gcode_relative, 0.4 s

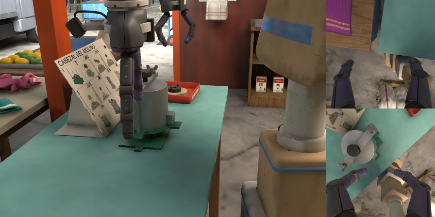R 325 -288 311, 0 0 -100, -87 -50 0, 60, tips 0 -38 138, 0 38 139. L 392 339 328, 0 0 -100, 0 -100 0, 126, tips 0 75 146, 0 -74 147. Base. Camera 327 846 522, 4 -93 -36, -100 -3 -3

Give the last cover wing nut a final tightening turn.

M2
